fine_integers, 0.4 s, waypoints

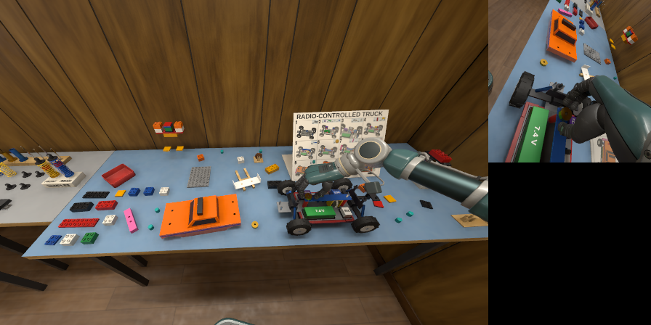R 511 -135 934, 0 3 -100, 1 100 3, 29, tips 15 24 125, 24 68 125, 6 69 125, -10 40 66, -21 39 59. Base. Camera 134 12 1393, 72 16 -67, 21 -98 0
51074,-13542,93388,214,31407,489,2908,1472,2446,12477,2365,6850,12521,576,6858,12535,-959,4027,6586,-2140,3895,5936,0,0,0

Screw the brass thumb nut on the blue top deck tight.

51184,-13333,93343,-12888,28800,556,2912,1474,2452,12479,2362,6855,12519,574,6875,12541,-963,4025,6539,-2122,3890,5942,-7,-2,2
